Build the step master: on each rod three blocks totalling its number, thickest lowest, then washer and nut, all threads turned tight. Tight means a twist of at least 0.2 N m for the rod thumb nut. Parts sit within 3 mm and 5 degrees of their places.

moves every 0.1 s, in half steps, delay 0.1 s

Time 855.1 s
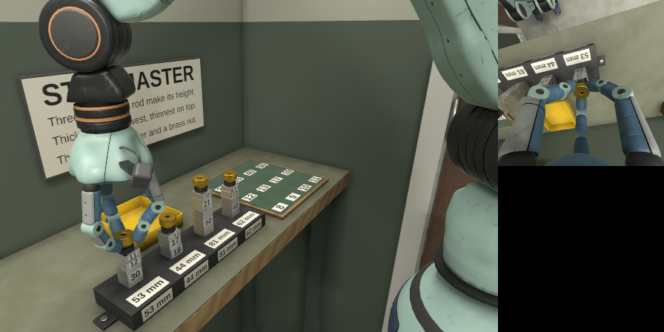C523 R459564349501600500400501493019t500483646i515509646m485509646e530452352

R498498501500618500500m523484484
R498500501500618500500
R500500500500618500500
R498498501500620500500
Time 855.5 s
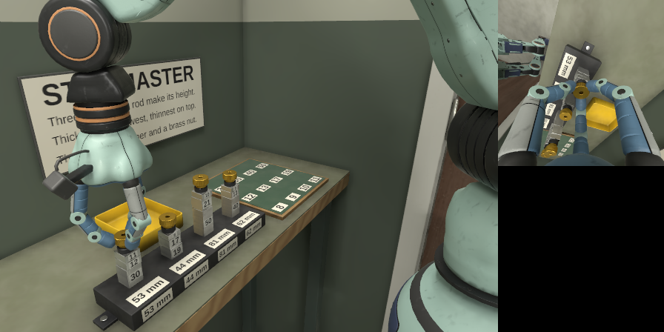C523 R459564349501600500432500573019t500483646i515509646m485509646e530452352

R498498501500618500500
R500500500500620500500
R500500500500618500500
R498498501500618500500
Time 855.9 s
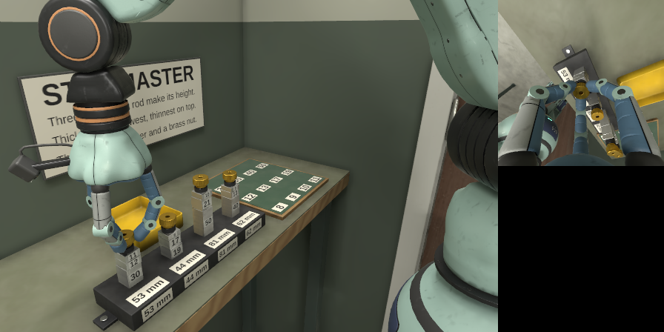C523 R459564349501600500514500599019t500483646i515509646m484509646e530452352

R500498500502618499500
R500500500502620499500
R501500502500612500500t500515492i482489489m518488489
R501498502500580500500t500505498i493496497m506496497
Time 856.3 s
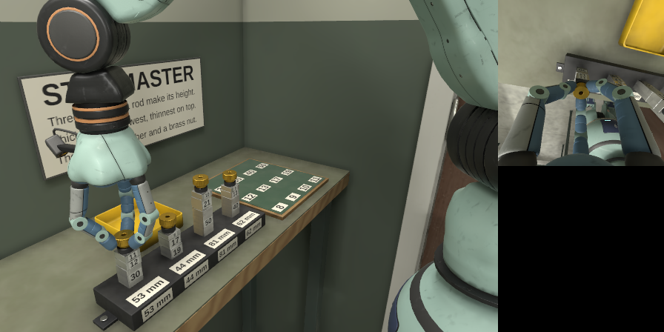C523 R459564349501600500586499551019t500483646i515509646m484509646e530452352

R500498500500542500500t500499500i501501500m499501500
R500500500500506500500t500497500i503502500m498502500
R500500500500478500500t500495500i504503500m496502500
R500500500500442500500t500494500i505503500m496502500
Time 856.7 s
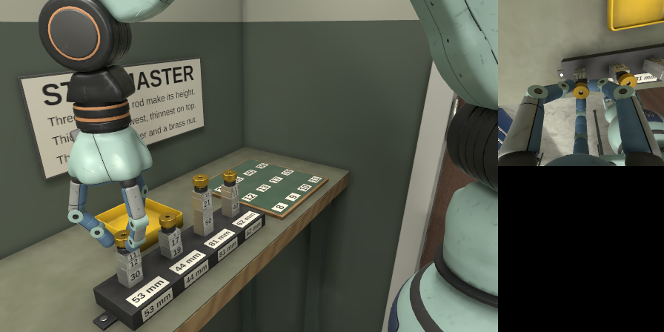C523 R459564349501600500596499529024t500480647i517510646m482510647e530452352

R500500500500408500500t500496500i503502500
R500500500500394500500
R500500500500392500500
R500500500500390500500
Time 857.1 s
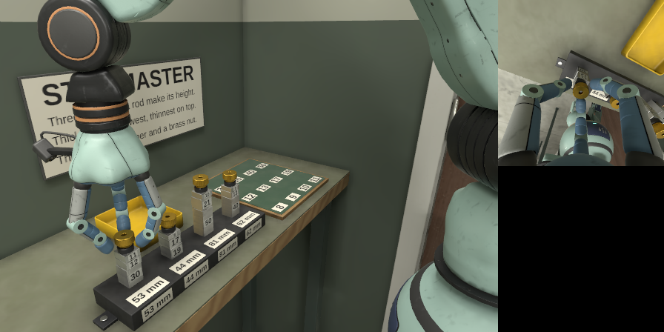C523 R459564349501600500556500583033t500476647i521512646m479512647e530452352

R500500500500392500500
R500500500500390500500
R500500500498392501500
R500500500498390501500
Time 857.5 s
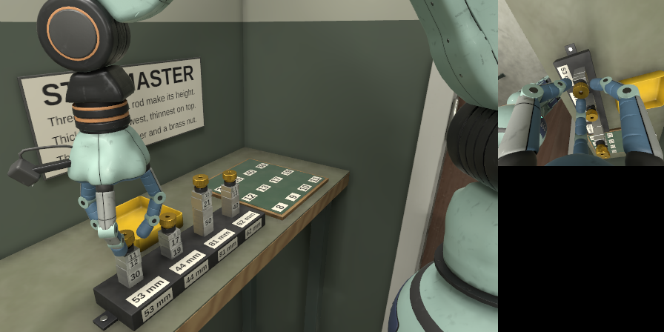C523 R459564349501600500477500597033t500476647i521512646m479512647e530452352

R500500500500392500500
R500500500500392500500
R500500500500392500500
R500500500500394500500
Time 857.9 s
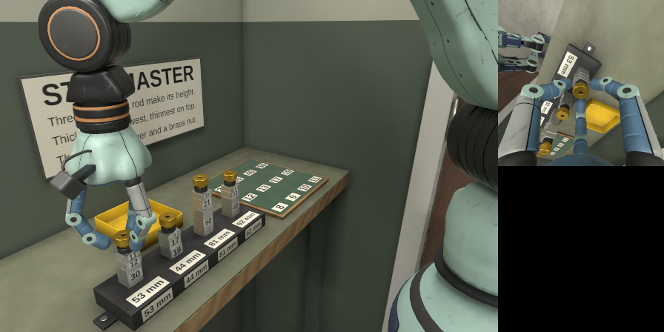C523 R459564349501600500414501550033t500476647i521512646m479512647e530452352

R500500500500390500500
R500500500500390500500
R500500500500392500500
R500500500500390500500
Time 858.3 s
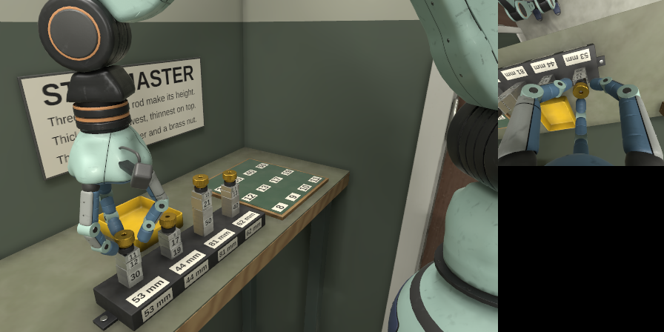C523 R459564349501600500404501472033t500476647i521512646m479512647e530452352

R500500500500390500500
R500500500500394500500
R500500500500392500500
R500500500500390500500
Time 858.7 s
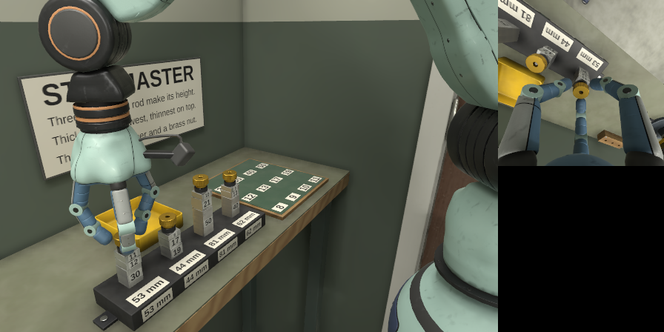C523 R459564349501600500455500411033t500476647i521512646m479512647e530452352

R500500500500394500500t500505500i497498501m505497500
R500500500500424500500
R500500500500454500500t500505500i496498500m505497500
R500500500500478500500t500505500i495497500m505497500
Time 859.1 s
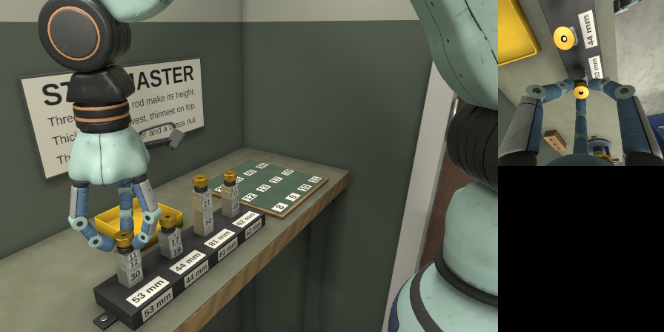C523 R459564349501600500519500402026t500480647i519511647m482510647e530452352

Rt500505500i495497500m501500500
Rt500500499i498499500
Rt500508496i491494495m512494494
R500502500500508500500t500514493i484490490m520489489
R500500500500546500500t500515493i482489489m520489488
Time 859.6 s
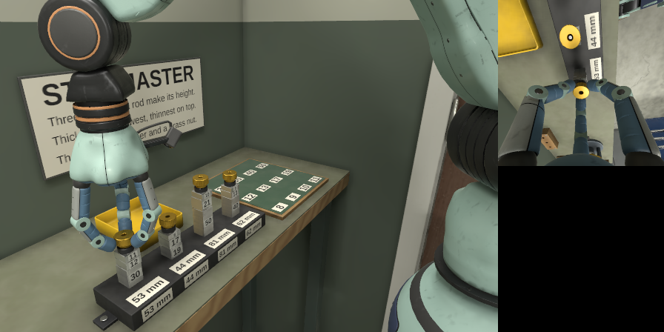C523 R459564349501600500525500403021t500482647i516509647m483509647e530452352

R500500500500584500500m519489489
R500500500500604500500i482491489
R500500500500606500500t500516492i480490488m520488488
R500500500500606500500t500518491i478488486m522487486
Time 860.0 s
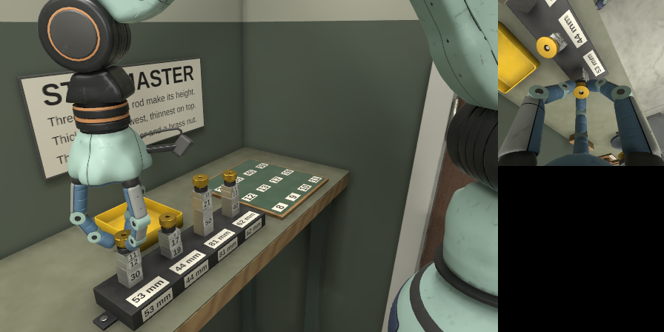C523 R459564349501600500472500404019t500483646i516508646m485509646e530452352

R500500500500606500500t500520489i475487483m525485483
R500500500500608500500
R500500500500606500500m524486484
R500500500500606500500
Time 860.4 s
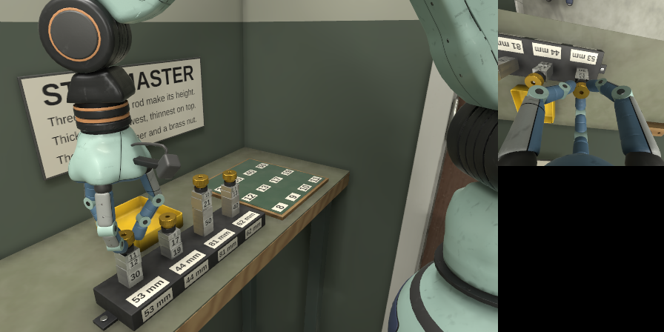C523 R459564349500600500411500454018t500483646i515509646m485508646e530452352

R500500500500606500500
R500500500500606500500
R499500498500608500500t500514493i482491489m518490490
R499500498500608500500
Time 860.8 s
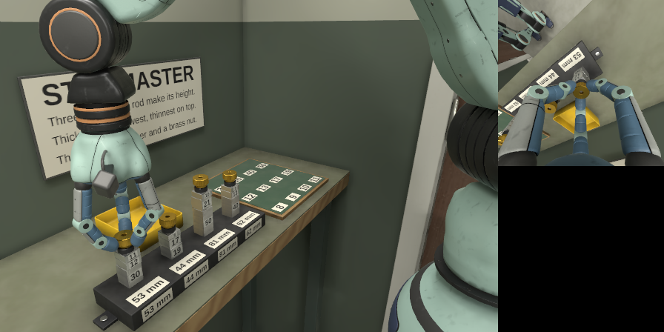C523 R459564349501600500405500531018t500483646i515508646m485508646e530452352

R498500501500608500500t500515493i481490489m519489489
R498500501500608500500t500517492i478490487m520487487
R497500499500608500500t500519490i474489484m521485485
R497500499500602500500t500520489i473490483m521484484
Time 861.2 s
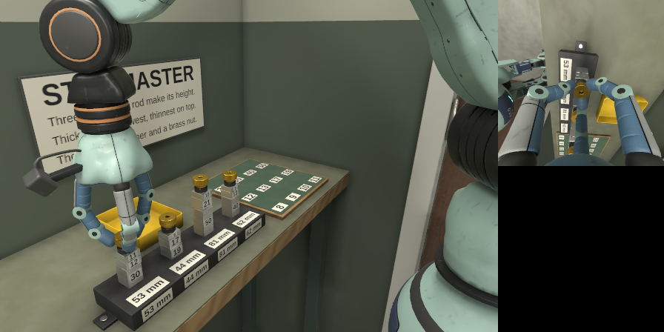C523 R460564349501600500457500590019t500483646i517507646m487510646e530452352

R496500500501594502500i472490483m521483485
R496500501501582502500i472492483m519482485
R499498503500570500500t500517491i475497487m516480487
R501498502500556500500t500514493i478502490m512479489
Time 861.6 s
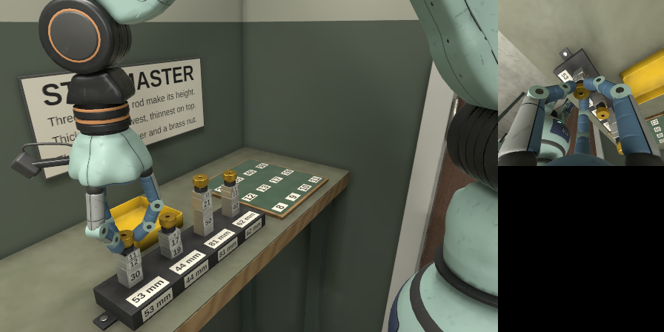C523 R459564349500600500525500597018t500484646i517502645m489513646e530452352

R501498502500544500500t500517492i475503489m513475487
R501498502500526500500t500519490i472503487m514472485
Ri471503486m515471484
Rt501520489i471504486m514470483
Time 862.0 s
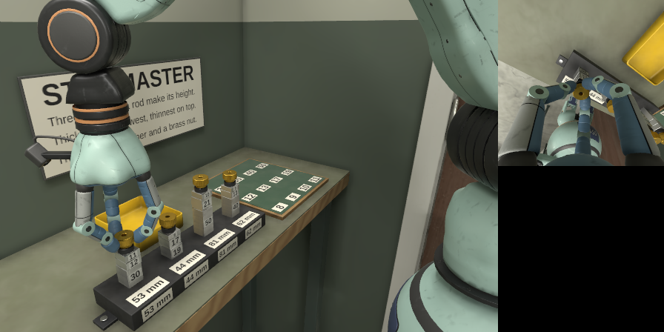C523 R459564349501600500554500584018t500484646i516501645m489514646e530452352

Rt501520489i471505486m514469483
R503498501500504500500
R503498501500520500500t501519489i471507486m514468483
R502498499500536500500
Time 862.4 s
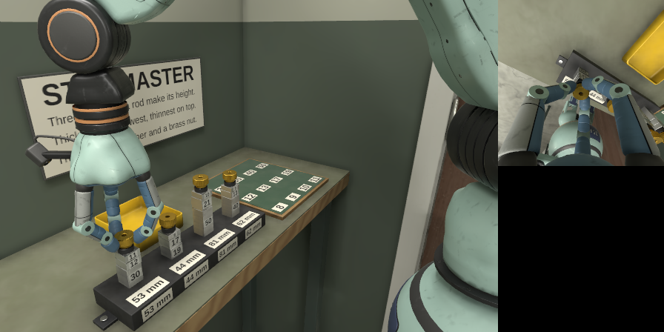C523 R459564349501600500555500583018t500483646i516501645m489514646e530452352

R502498499500528500500t501520489
Rt501520489i470507486
Rt501519489
Rt501519489
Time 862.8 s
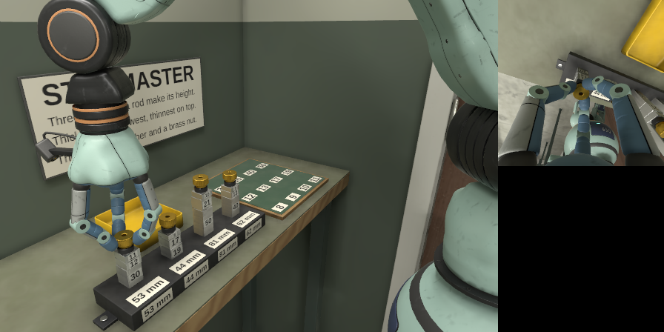C523 R459564349501600500569500573017t500484646i516501645m489514646e529452352

Rt501515493i477503490m514476487
Rt500505498i493500498m505493497
R503496501t500499500i501501500m499500500
Rt500497500i502502500m497501500
Rt500496499i503504499m494502500
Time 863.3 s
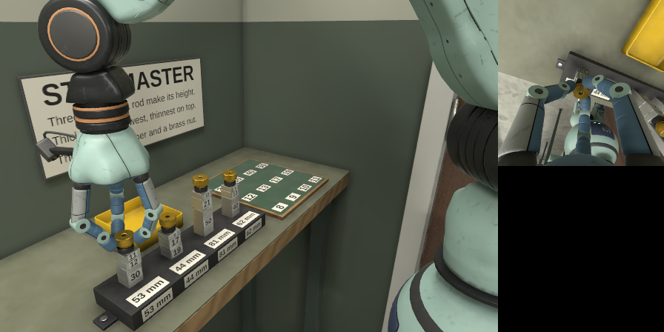C523 R459564349501600500569500573022t500481646i519501645m489515646e530452352

Rt500493499i506508500m490501500
Rt500493500i505511501m492499500
Rt500496501i502508502m494498501
R499496498m497498500
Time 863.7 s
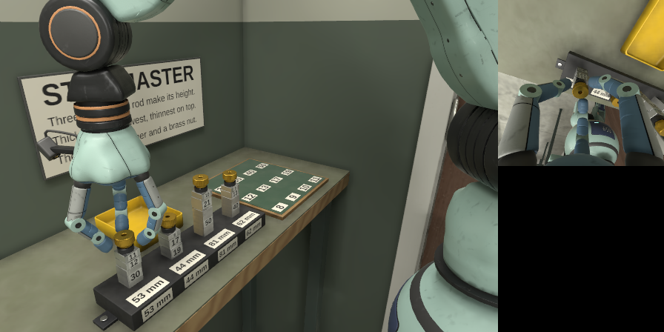C523 R459564349501600500569500572035t500474646i523510646m479515646e530452352

R500484500500494500500
R502470499500482500500t500491500i507505500m492504500
R506456500500456500500t500479500i518511500m482510500
R512448498500430500500t500478500i519512500m480511500
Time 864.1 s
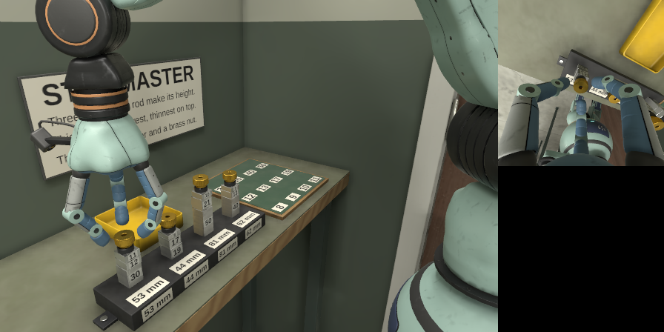C523 R460559349501600500561500579045t500469647i526515647m474516646e532451352

R518450497500414500500
R523452498500406500500
R525458499500406500500m497501500
R530462499500404500500
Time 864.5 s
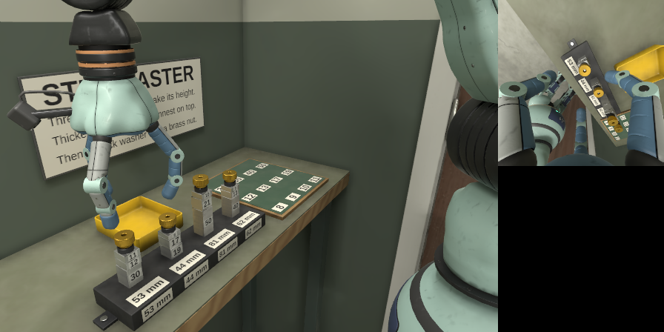C523 R464548349500600500500500600083t500450647i543525647m457525646e539446352

R531468497500404500500
R533470496499404498500
R533470498499402498500
R537472497500402500500
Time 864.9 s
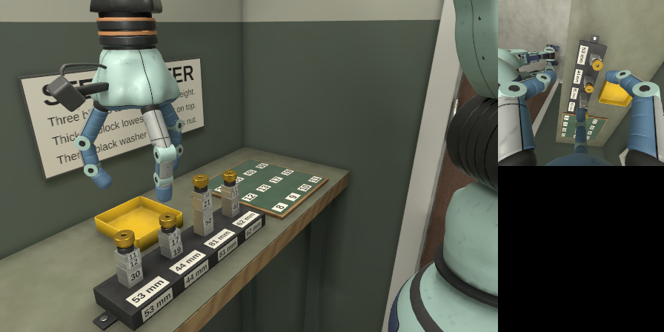C523 R471541348500600500433500574084t500450647i543525647m456525646e548443351

R541474495500404500500
R545474496500406500500
R548480497500416500500
R546494498501432497500
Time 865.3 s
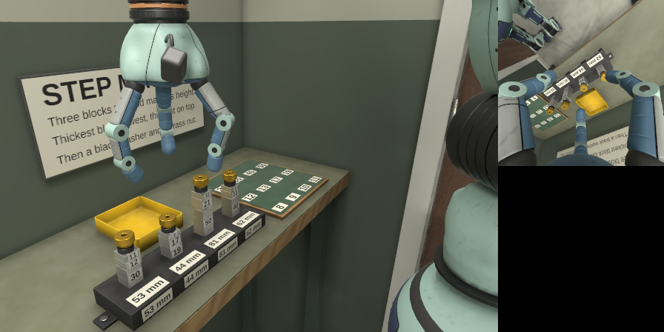C523 R480535347500600500401500513084t500450647i543525647m456525646e559440352

R535512497501456497500
R520524497499478498500
R508520499500492500500
R503512501500498500500
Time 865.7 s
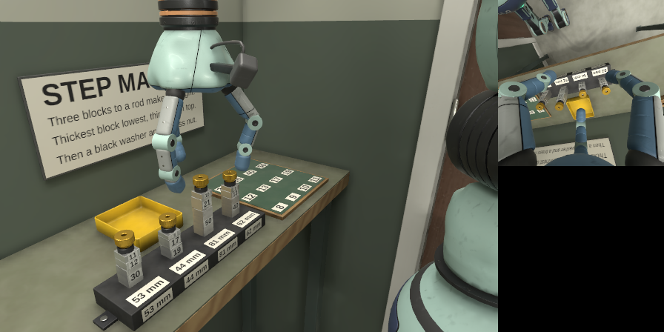C523 R487538347501600500401501484084t500450647i543525647m456525646e565439352

R500506500
hold
hold
hold
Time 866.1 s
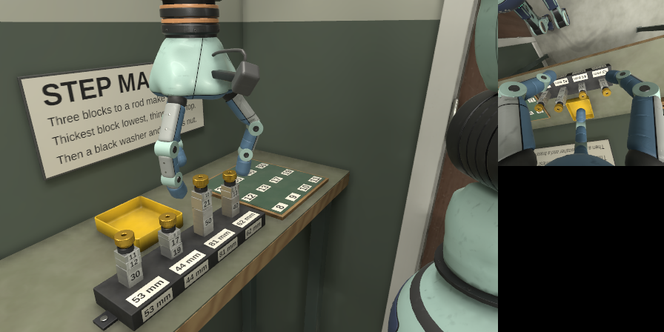C523 R487539347501600500401501483084t500450647i543525647m456525647e564439352

hold
hold
hold
hold
